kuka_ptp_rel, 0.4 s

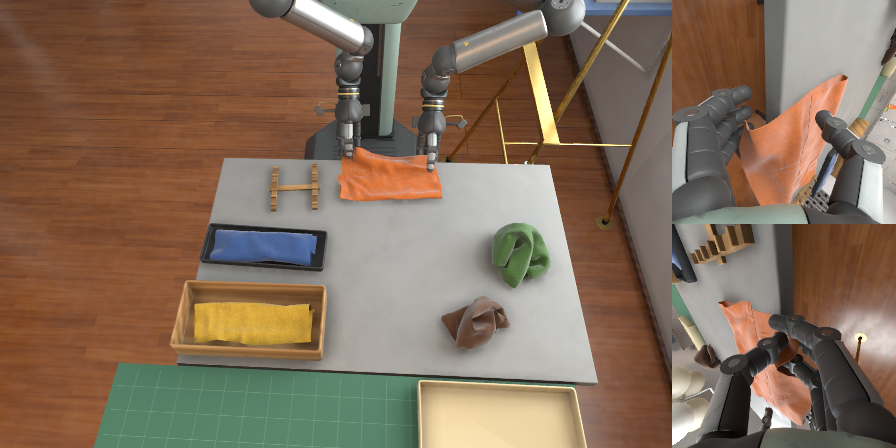R joints 111 1 -126 127 -72 -40 37, 488 -40 796, 67 3 -74, -74 0 -67, 0, tips 0 -4 144, 23 -6 143, 0 12 149, -23 -7 143. L joints 96 45 -122 133 -55 -60 -15, 514 184 777, 71 -3 -70, 70 -1 71, 70, tips 0 45 145, 23 -42 147, 0 -43 146, -23 -42 146. Torso joints 606. Base. Camera 1421 11 1870, -54 -6 -84, -5 100 -4

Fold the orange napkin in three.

R: PTP_REL {A1 0.01, A2 -0.04, A3 0.02, A4 0.00, A5 -0.04, A6 0.02, A7 0.05}
L: PTP_REL {A1 1.21, A2 -1.11, A3 1.48, A4 1.55, A5 -6.65, A6 1.94, A7 6.74}
L: GRIP(52.5)
L: SET_thumb({thumb_x 0.0, thumb_y -6.1, thumb_z 0.0})
L: SET_index({index_x 0.0, index_y 6.4, index_z 0.0})
L: SET_middle({middle_x 0.0, middle_y 6.4, middle_z 0.0})
L: SET_ring({ring_x 0.0, ring_y 6.4, ring_z 0.0})
